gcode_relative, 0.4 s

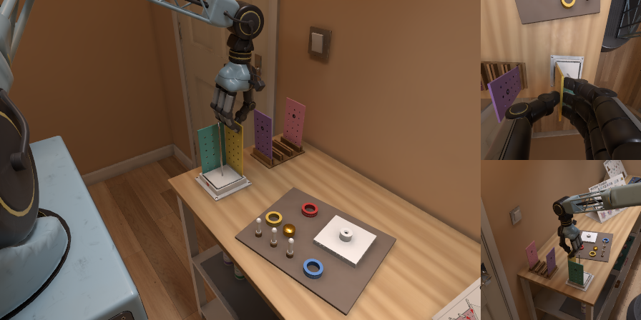R 618 392 1030, -13 3 -99, -99 0 13, 0, tips 0 -12 175, 30 9 177, 0 9 178, -30 9 177. Base. Camera 158 -308 1474, 46 68 -57, 81 -58 -3

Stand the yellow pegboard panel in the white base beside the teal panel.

G91 G1 X0.1 Y0.3 Z-4.9
